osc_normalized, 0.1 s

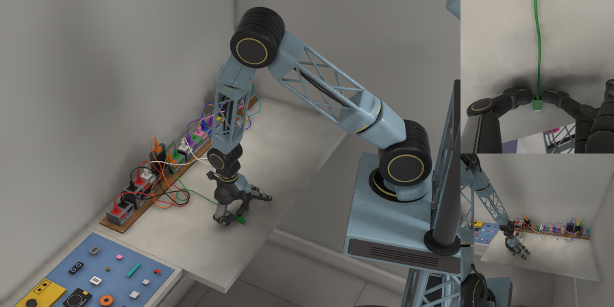R 543 -63 824, -9 -8 -99, -52 -84 12, 13, tips 0 -19 157, 30 125 157, 0 17 160, -30 125 157. Base. Camera 122 1434 2290, 22 -76 -61, -96 -27 -2

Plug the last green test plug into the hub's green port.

[0.000, -0.001, 0.006, 0.000, 0.000, 0.000, 0.82, 0.000, 0.007, 0.001, 0.000, 0.000, 0.000, 0.000, -0.007, 0.000, 0.000, 0.000, 0.000, 0.000, 0.000, 0.000]
